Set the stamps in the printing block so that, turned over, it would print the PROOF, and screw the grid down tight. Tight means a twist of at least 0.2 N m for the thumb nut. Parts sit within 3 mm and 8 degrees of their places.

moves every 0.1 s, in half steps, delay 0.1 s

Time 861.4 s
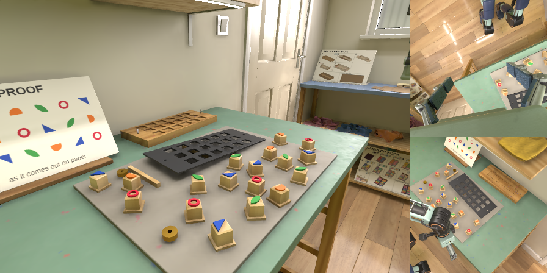C521 R618512386500600500419500441138e606431300

hold
R500496500
R500482500e500482500
R500466500e500464500
R500454500e500456500
R500448500e500458500
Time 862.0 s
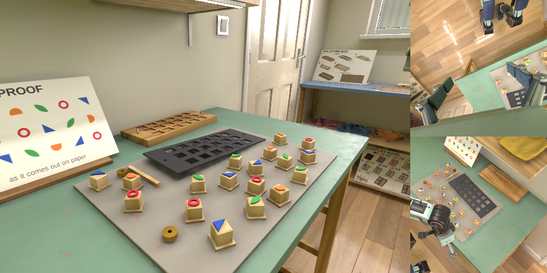C521 R618506386500600500419500441138e606425300

R500450500e500458500
R500456500e500458500
R500462500e500458500
R500462500e500458500
R500464500e500458500
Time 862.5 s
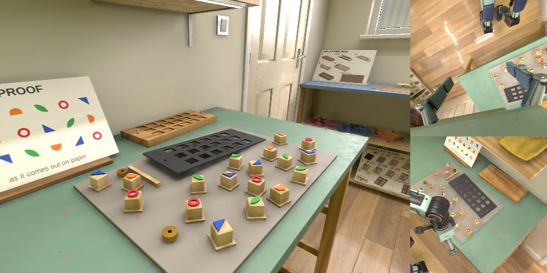C521 R618493386500600500419500441138e606414300

R500474500e499462503
hold
hold
hold
hold
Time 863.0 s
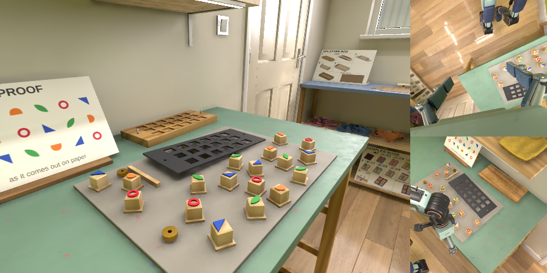C521 R618490386500600500419500441138e605409300

hold
R491502497502494499484
R477504491503484498468
R452510479507472496500
R429514470510462493460
R415518463512456492469
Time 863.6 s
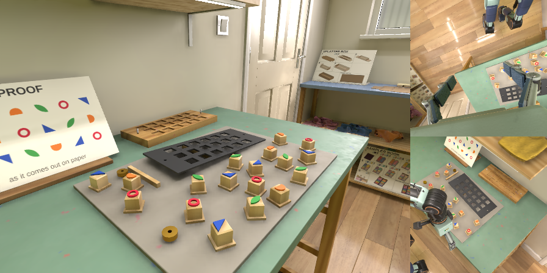C521 R611492383502600504429504429113e604408292

R415518463511458495500
R446512476506474498500
R483502492502492499500
Re511500502
R500500500498500501500
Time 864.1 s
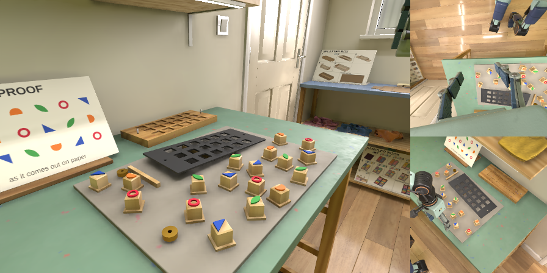C521 R597495377505599511449512415089e605407283

Re512500504
hold
Re511500502
hold
Re513500501
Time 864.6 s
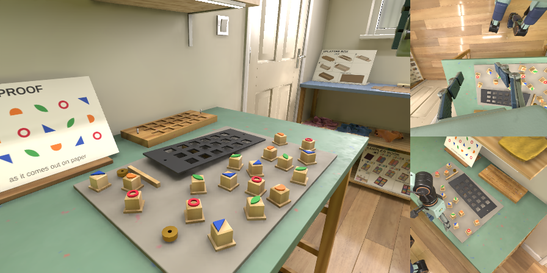C521 R597495377504599511449511415089e608407284

hold
Re516502502
hold
R493502497502496499484e519502499
R463508484505482497500e528502488
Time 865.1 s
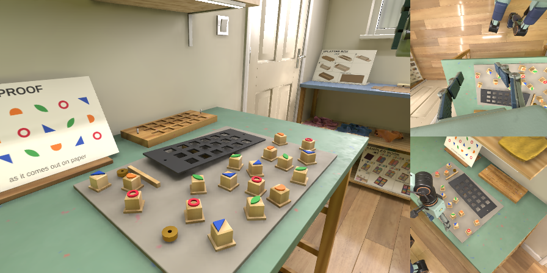C521 R597495377504599511449512415089e611408284

R423516468508464494471
R408520461510456493500
R404522458511454495478
R406522460511456495500
R406520460510454493500
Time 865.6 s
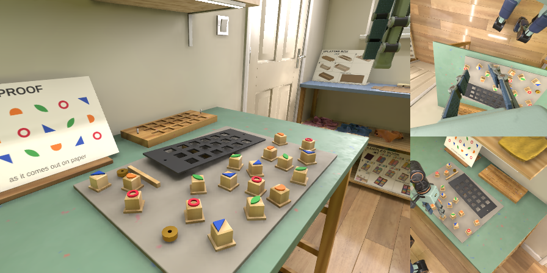C521 R576500368504598521482522404046e617409280

R404520458510454493500
R408522461511456495500
R406522460511454495500
R407520459510454493500
R406520460510454493500
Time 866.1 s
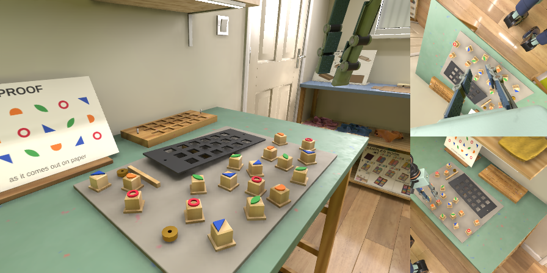C521 R550505357500595533526532409040e613408283

R408522461509456496500
R407522459509454496500
R406520460511454495500
R406520460511454495500
R411520461510454493500
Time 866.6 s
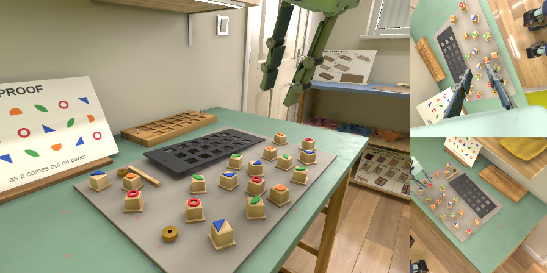C521 R524511346490591540563537431040e601407286

R424516467510456493500
R440512475509460496500
R464506486506472498500
R483502492503484501500
R494502499501492502500
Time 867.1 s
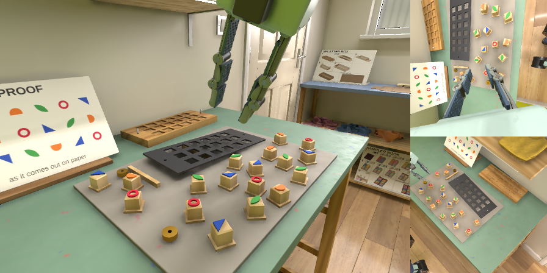C521 R508515338481589542584537460040e594408287

R500500500
R500500500500500500500
hold
B501500500
B507501503
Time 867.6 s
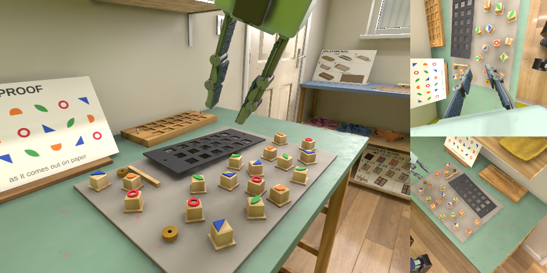C521 R508515338480588542584538462040e594408287

R501500502 B519503509
B532505516
B544506522
B552508526
B558509528
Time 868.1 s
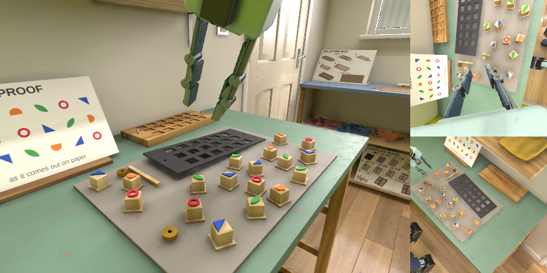C521 R494515344477588541586538466040e581408300

B561510530
B560509529
B555509527
B547507524
B537506519
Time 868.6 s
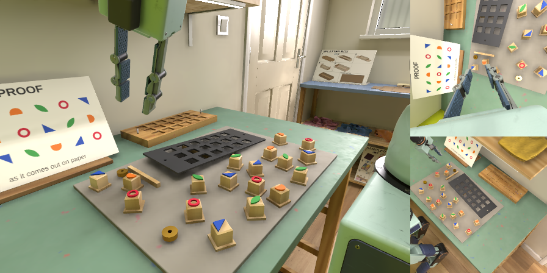C521 R464515354473588538589538476040e556408319

B525504513
B513502506
hold
hold
hold
